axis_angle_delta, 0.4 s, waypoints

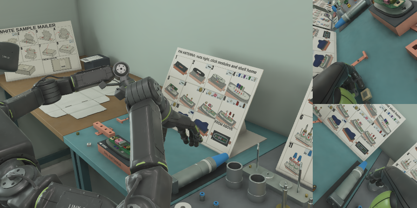R 410 -274 153, 0 1 -100, 98 18 1, 96, tips 15 -12 123, 21 106 124, 4 106 125, -13 107 122, -28 104 102. L 584 180 -2, 0 0 -100, -4 100 0, 14, tips 17 -26 106, 18 -67 107, 6 -44 74, -10 -40 66, -22 -40 59. Base. Camera -93 -928 641, 53 75 -40, 80 -59 -6

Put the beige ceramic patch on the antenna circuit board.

right position: 0.0 -0.1 0.0; thumb: 0.0 0.0 0.0
left position: 0.0 0.0 0.1; rotation: 0.16 0.47 0.87 0.3; gripper: 0.8; thumb: 0.0 -0.4 0.0; index: 0.1 0.7 0.0; middle: 0.0 0.0 -0.1; ring: 0.0 0.0 0.0; little: 0.0 0.0 0.0
base: 0.1 0.0 0.0
